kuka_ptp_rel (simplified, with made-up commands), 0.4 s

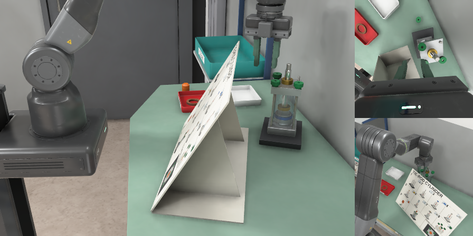R joints -9 39 69 0 72 126, 625 25 214, 1 0 -100, 90 -44 0, 36. Torso joints 502. Base. Camera 373 -956 531, 1 90 -44, 100 -2 -2

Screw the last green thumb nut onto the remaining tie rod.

PTP_REL {A1 -6.11, A2 4.95, A3 -4.24, A4 -0.04, A5 -0.76, A6 -38.73}
